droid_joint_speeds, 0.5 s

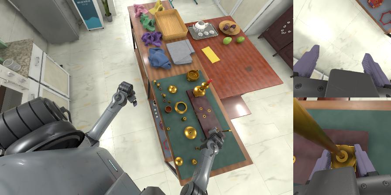R joints 20 1 -5 46 11 -25 11, 635 -291 75, 65 -17 -74, -26 -97 0, 52. L joints -17 -4 16 111 5 -94 -21, 317 338 164, 0 0 -100, 0 -100 0, 94. Torso joints 669. Base. Camera 199 40 977, 25 26 -93, 72 -70 0

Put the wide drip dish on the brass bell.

[-0.04, 0.00, -0.01, 0.05, 0.01, -0.01, 0.00, 0.32, 0.00, 0.00, 0.00, 0.00, 0.00, 0.00, 0.00, 0.00, 0.000, 0.000, 0.000, 0.000]
